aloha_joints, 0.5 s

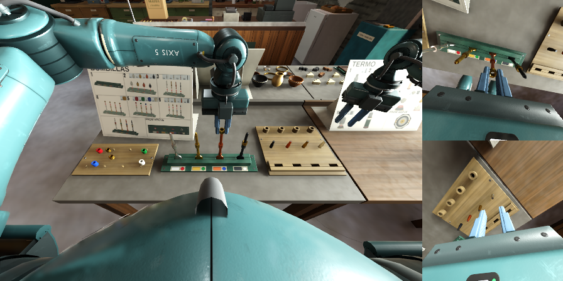R joints 87 69 -82 81 -92 95 -138, 477 -467 160, 0 0 -100, -50 -86 0, 28. L joints 105 10 -97 94 -76 85 -97, 406 -32 189, 0 0 -100, 1 -100 0, 16. Torso joints 368. Base. Head 0 50. Camera 106 0 492, 64 0 -77, 0 -100 0
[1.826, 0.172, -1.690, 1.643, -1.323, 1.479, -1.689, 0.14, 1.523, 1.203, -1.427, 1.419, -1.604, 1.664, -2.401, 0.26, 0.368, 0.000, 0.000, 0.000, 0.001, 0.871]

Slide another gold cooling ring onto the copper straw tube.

[1.806, 0.170, -1.706, 1.650, -1.344, 1.460, -1.682, 0.09, 1.523, 1.203, -1.427, 1.419, -1.604, 1.664, -2.402, 0.26, 0.368, 0.000, 0.000, 0.000, 0.001, 0.871]
